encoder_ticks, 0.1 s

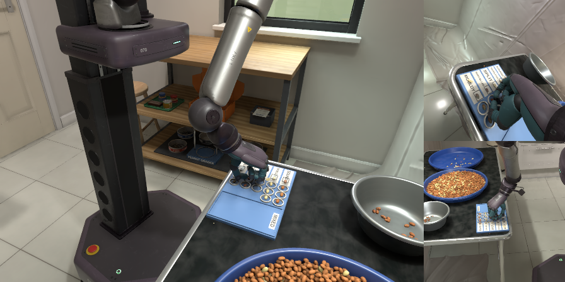R joints -25 85 -34 110 -42 -68 27, 446 33 10, 2 2 -100, 73 68 3, 0, tips 17 35 106, 19 57 107, 6 44 71, -10 41 63, -22 40 57. Torso joints 747. Base. Camera 713 -513 486, -50 70 -51, 81 59 1
1762,3010,1658,3304,1565,1269,2354,0,17,35,106,19,57,107,6,44,71,-10,41,63,-22,40,57,747,0,0,2048

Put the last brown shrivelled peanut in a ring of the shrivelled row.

1759,2995,1656,3317,1566,1273,2360,4,17,33,107,18,62,108,6,44,72,-10,41,65,-22,40,58,747,0,0,2048
